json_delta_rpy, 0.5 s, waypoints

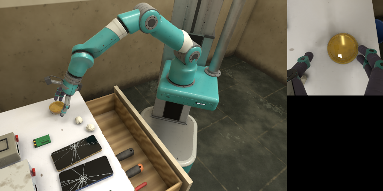R 440 -447 772, 30 -37 -88, -78 -63 0, 78, tips 0 -46 122, 10 46 123, -10 46 123. Camera 931 -46 1350, -74 -12 -66, -23 97 8

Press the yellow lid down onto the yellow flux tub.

{"arm": {"position": {"x": 22.6, "y": 2.0, "z": 15.4}, "rotation": {"roll": 2.5, "pitch": 1.7, "yaw": 0.0}, "grip": 0.74, "thumb": {"thumb_x": 0.0, "thumb_y": -0.6, "thumb_z": -0.1}, "index": {"index_x": 0.0, "index_y": -0.3, "index_z": -0.5}, "middle": {"middle_x": 0.0, "middle_y": -0.3, "middle_z": -0.5}}}
